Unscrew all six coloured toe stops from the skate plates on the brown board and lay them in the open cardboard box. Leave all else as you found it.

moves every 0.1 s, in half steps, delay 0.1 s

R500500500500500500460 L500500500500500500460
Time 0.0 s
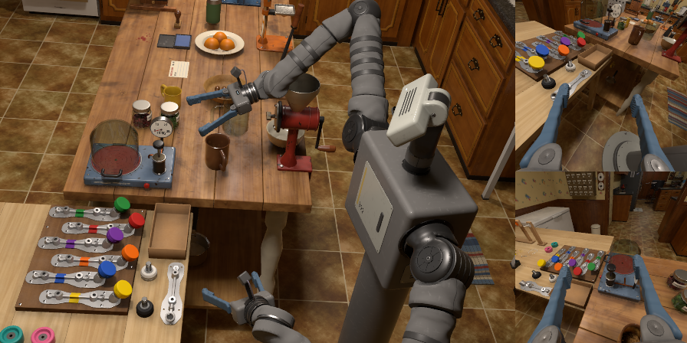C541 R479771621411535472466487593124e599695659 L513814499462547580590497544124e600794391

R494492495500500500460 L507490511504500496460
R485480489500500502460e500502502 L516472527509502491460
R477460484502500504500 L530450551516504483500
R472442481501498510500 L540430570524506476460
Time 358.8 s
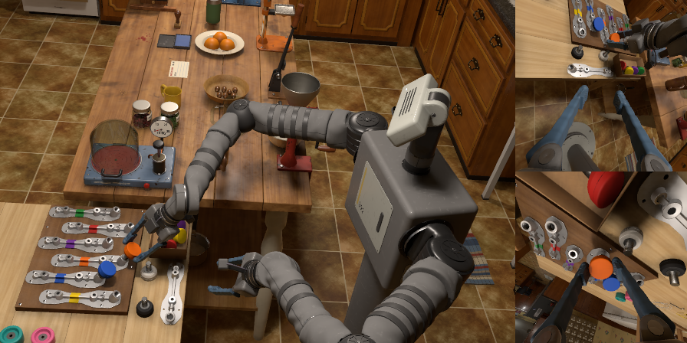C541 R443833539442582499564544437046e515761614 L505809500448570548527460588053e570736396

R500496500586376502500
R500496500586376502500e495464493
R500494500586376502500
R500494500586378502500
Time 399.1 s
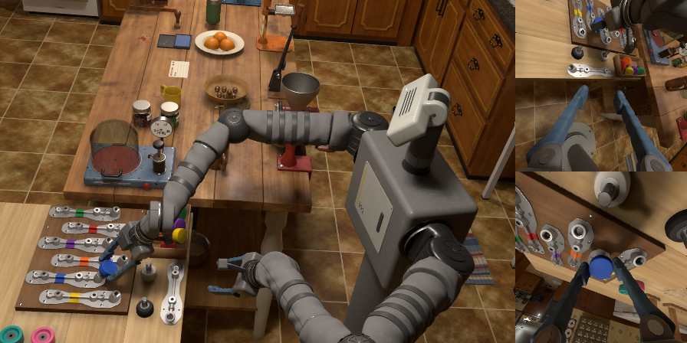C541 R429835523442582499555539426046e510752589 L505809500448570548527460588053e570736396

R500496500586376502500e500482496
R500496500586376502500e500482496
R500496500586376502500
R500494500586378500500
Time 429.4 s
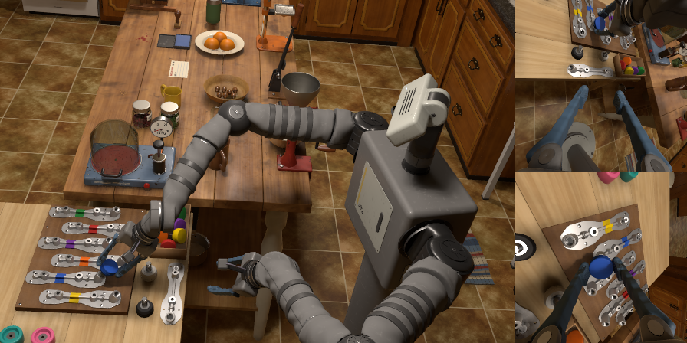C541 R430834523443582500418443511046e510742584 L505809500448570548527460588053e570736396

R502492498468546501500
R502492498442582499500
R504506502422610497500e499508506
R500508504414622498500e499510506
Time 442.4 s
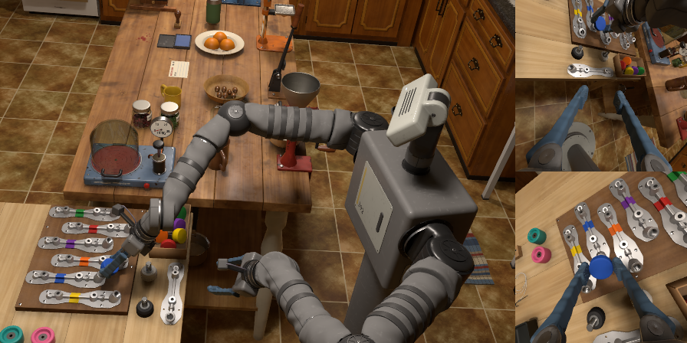C541 R430833523444583499516512598046e510744586 L505809500448570548527460588053e570736396

R502492500586376502500e501486494
R502492500586376502500e500486496
R502492500584376501500e500486496
R502492500584376501500e500486498
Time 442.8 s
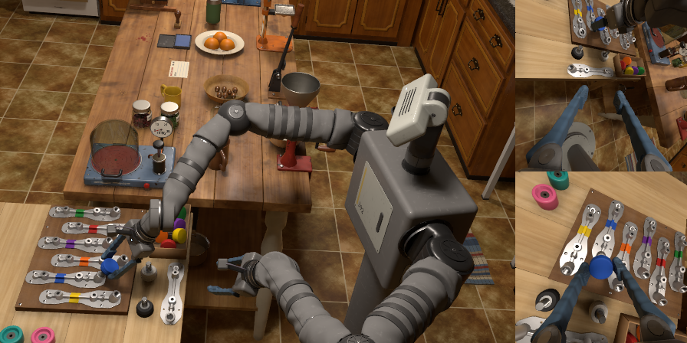C541 R430833523444583500448464578046e510743585 L505809500448570548527460588053e570736396

R502492498580384501500e500486498
R502492498558416501500
hold
hold
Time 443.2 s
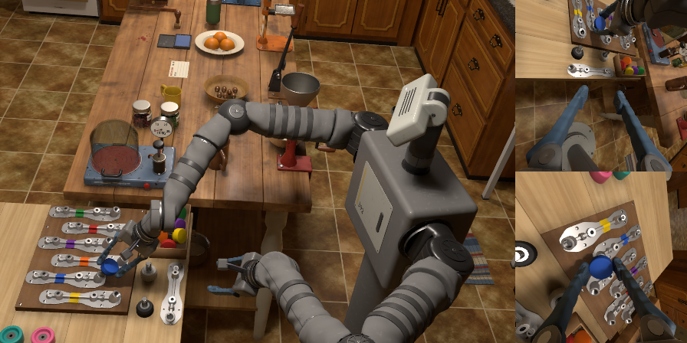C541 R430833523443582501419444516046e510741584 L505809500448570548527460588053e570736396

hold
R502492498500498500500
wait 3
R502492498498502500510
R502492498492510501500
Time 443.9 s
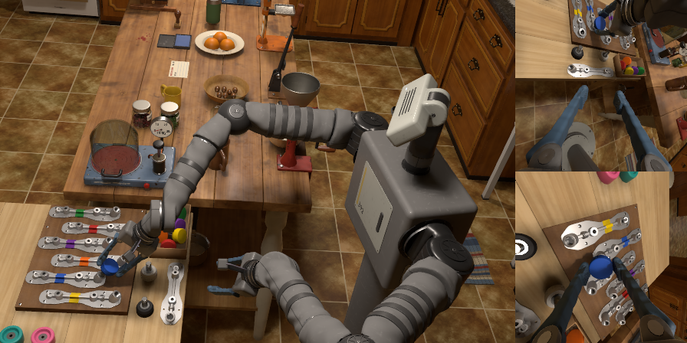C541 R430833523443582501418443511046e510741584 L505809500448570548527460588053e570736396

R502494498470542499500
R500494498446576499500
R500496498428602500500e499504506
R500510504422612499500e499510506
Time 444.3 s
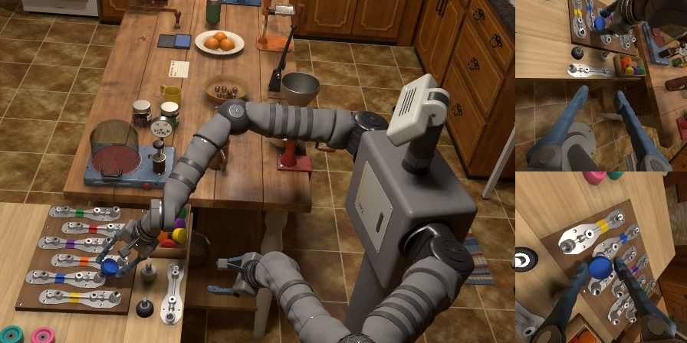C541 R430832523443582500423446535056e510741584 L505809500448570548527460588053e570736396

R500510504420614499500e499510506
R500504502420614499500e499510506
R500502500420614499500e499508508
R500502500424608499500e499508506
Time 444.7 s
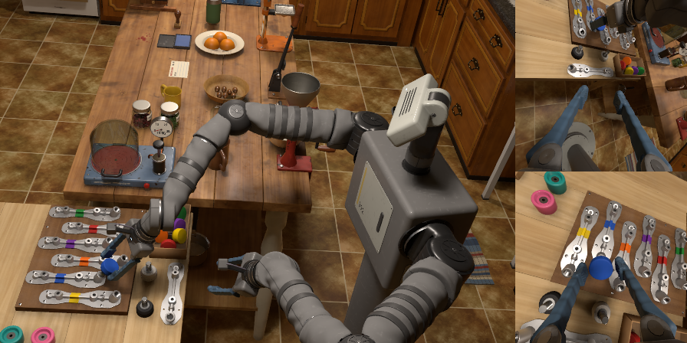C541 R430833523443582500467478592056e510743585 L505809500448570548527460588053e570736396

R500502500446578499500
R500500500470542499500
hold
hold
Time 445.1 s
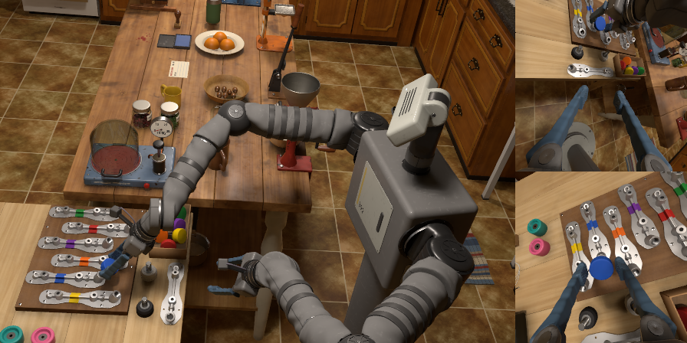C541 R430833523443582499515512598056e510744586 L505809500448570548527460588053e570736396

hold
hold
R500502500502498500480
R500500500504496500500
R500500500510486501500
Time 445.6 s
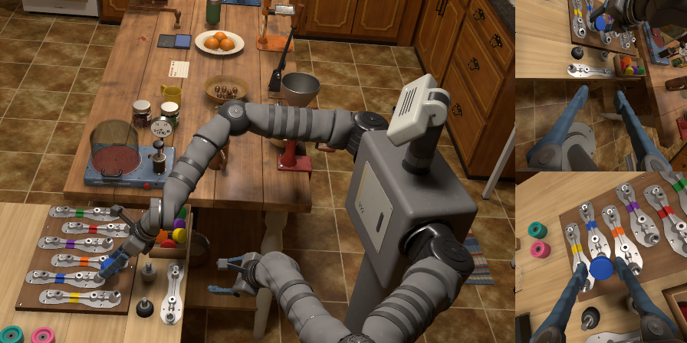C541 R430833523443582499517513598056e510744586 L505809500448570548527460588053e570736396

R500500500520472500500
R502498500540442500500
R502498500562412499500
R504496500576392501500
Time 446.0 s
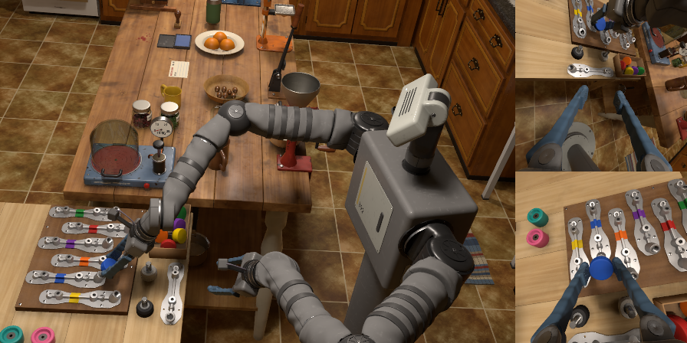C541 R430833523443582499495498600046e510744586 L505809500448570548527460588053e570736396

R504496500578390501500e501484494
R504496500556420501500
R502496500530456501500
hold
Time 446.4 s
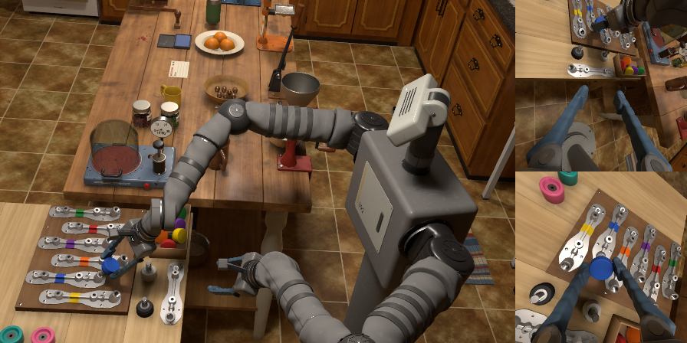C541 R430832523443582500445462574046e510742585 L505809500448570548527460588053e570736396

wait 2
R500500500500500500500
hold
R506492503
R519476508
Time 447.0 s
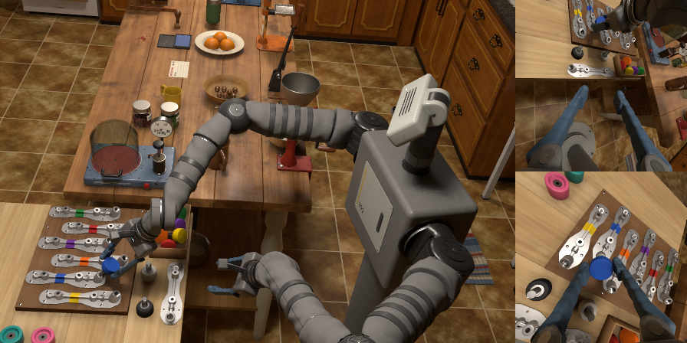C541 R430832523443582500442460571046e510742585 L505809500448570548527460588053e570736396

R534466529500506500500
R545466560500516498500e507472563
R550476593502528496500e509478575
R552486619503538494500e513480577
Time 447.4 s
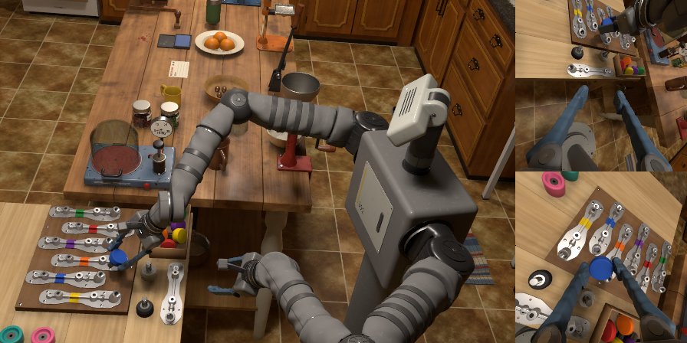C541 R436827529443582502445460574046e510737591 L505809500448570548527460587053e570736396

R553494631503546494500e516478572
R552500639502554496500e516494572
R552502641504556498500e516496568
R552502643506558501500e518508568
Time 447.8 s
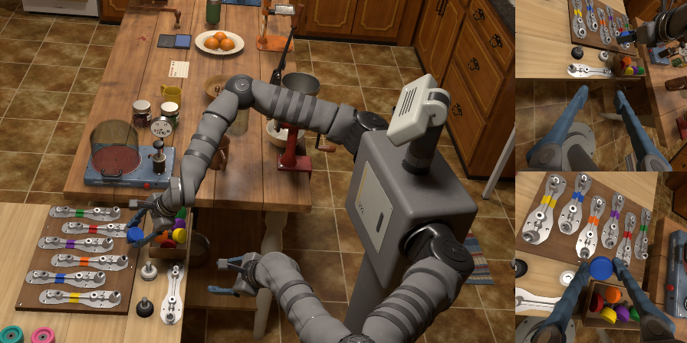C541 R445826551448583517466461585046e513734604 L505809500448570548527460587053e570736396

R552502641508556503500e520510566
R550502637508554505500
R547502627508548505500e523508560
R540500612506538505500e525514560
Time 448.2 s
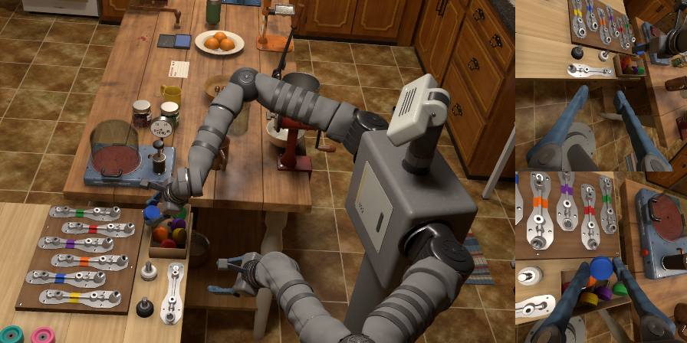C541 R453826574454582535494458590046e516736616 L505809500448570548527460587053e570736396

R534502593504530502500e523514554
R526502573504520502500
R518500548504514502500
R510500525
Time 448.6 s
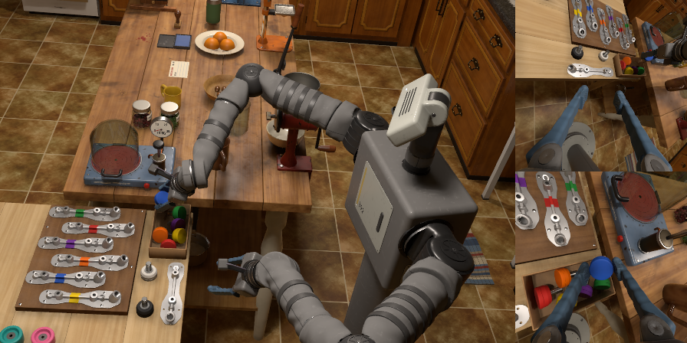C541 R459827589459580544510456589046e520737626 L505809500448570548527460587053e570736396

hold
hold
hold
R500508502500498498500
R500520502498496498500
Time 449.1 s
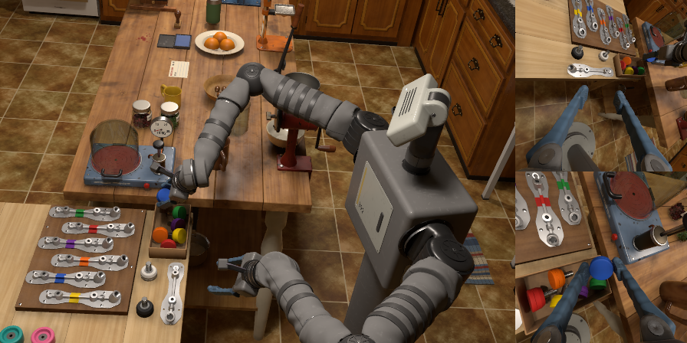C541 R459827591460579546512455589046e521737627 L505809500448570548527460588053e570736396

R500534502498494498500
R500544500498494498500
R500548500
R500548500
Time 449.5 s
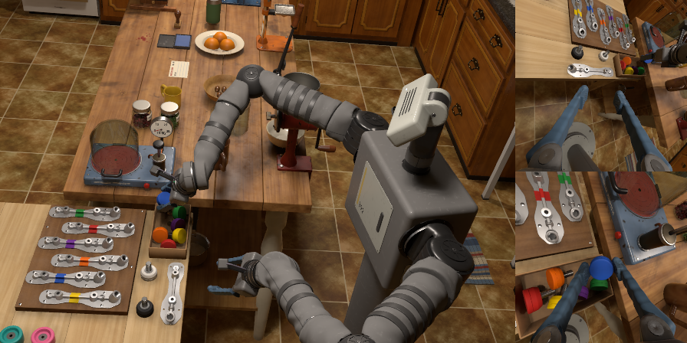C541 R459831592460580544509455589046e521740628 L505809500448570548527460588053e570736396

R500542500
R502538500
R500528498
R500522500
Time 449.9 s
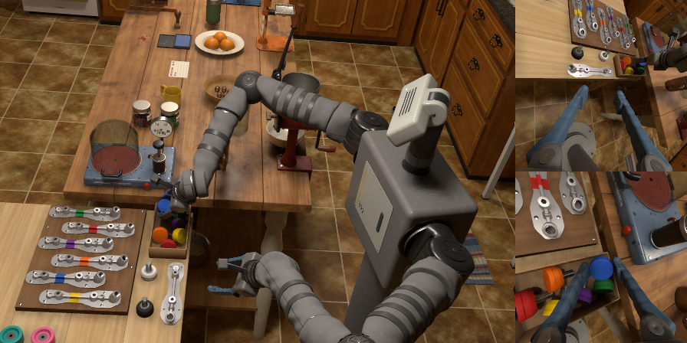C541 R459839592460580544508456589046e520744627 L505809500448570548527460588053e570736396

R500512500
hold
hold
hold
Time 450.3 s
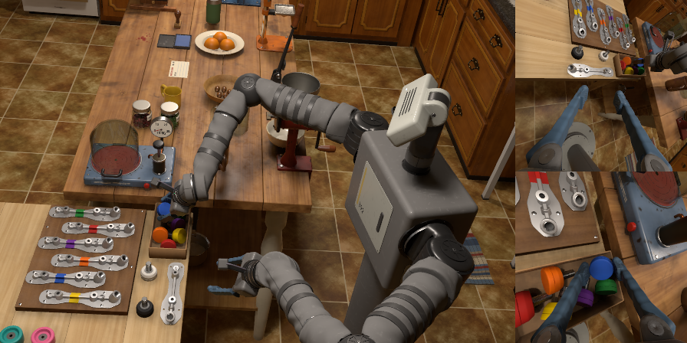C541 R459842592460580544508456589046e520746626 L505809500448570548527460588053e570736396

R500500500500500500510
R500500500500500500508
hold
hold
R500496498
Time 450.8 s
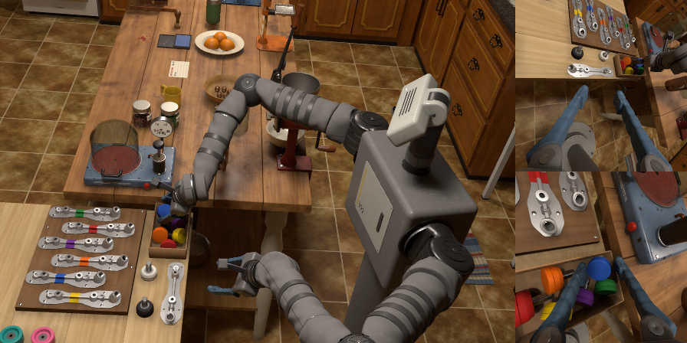C541 R459842592460580544508456589056e520746626 L505809500448570548527460588053e570736396

R507480493
R513456485
R526426474
R537404463
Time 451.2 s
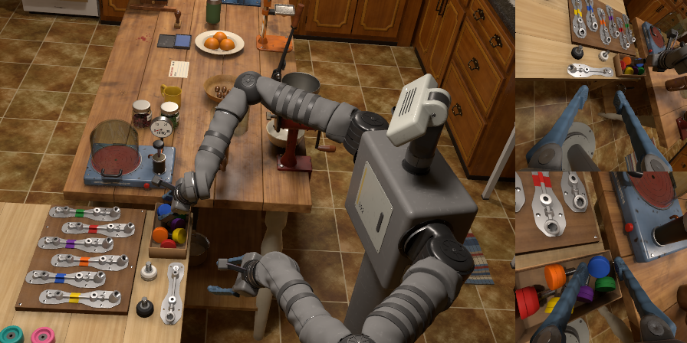C541 R461838590460580544508456589054e520744626 L505809500448570548527460588053e570736396

R551392450
R557390443
R559398443e502420472
R555410449e503424468
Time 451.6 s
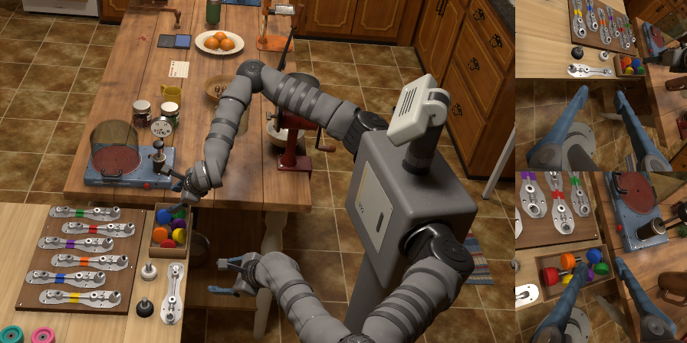C541 R469820582459580543508456590054e521734626 L505809500448570548527460588053e570736396

R544430460
R533448469
R520470482
hold
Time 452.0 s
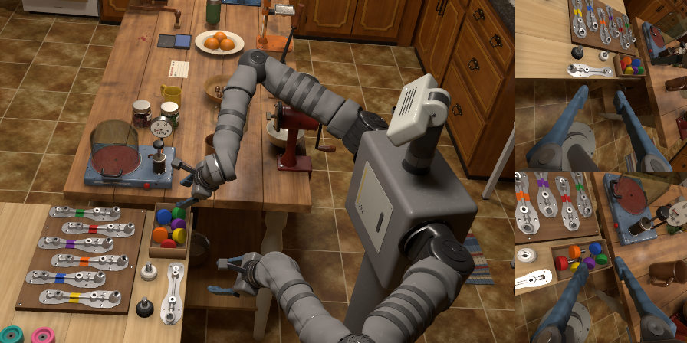C541 R476808575459580543508456589054e521723622 L505809500448570548527460588053e570736396

hold
hold
hold
hold
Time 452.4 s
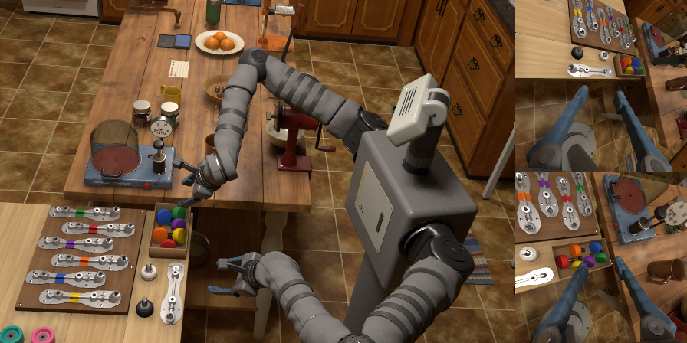C541 R477807575460580544508456589054e521722621 L505809500448570548527460588053e570736396

hold
hold
hold
hold
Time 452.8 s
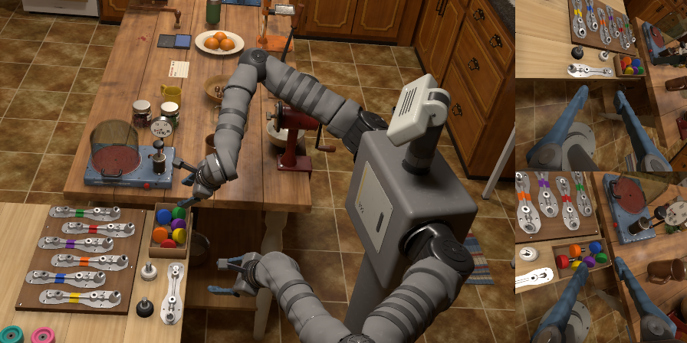C541 R477807575460580544508456589054e521722621 L505809500448570548527460588053e570736396

done
